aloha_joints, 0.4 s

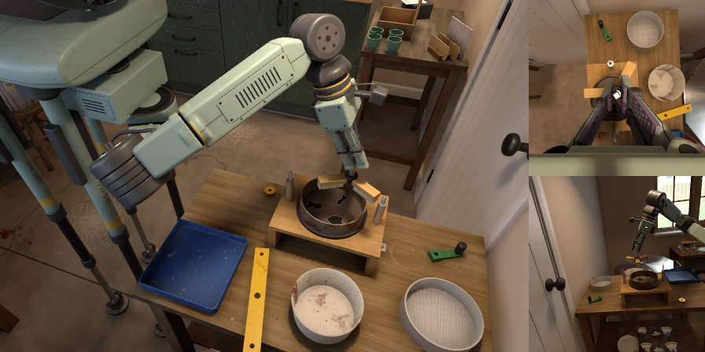R joints 64 115 -59 101 -77 96 50, 726 -42 1077, 42 -2 -91, -7 -100 -1, 11. Torso joints 561. Base. Camera 730 -580 1541, -24 66 -71, 94 33 -1
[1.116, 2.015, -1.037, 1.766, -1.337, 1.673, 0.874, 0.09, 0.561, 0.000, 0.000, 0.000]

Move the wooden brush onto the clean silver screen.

[0.968, 1.965, -1.146, 1.456, -1.485, 1.676, 0.695, 0.05, 0.560, 0.000, 0.000, 0.000]
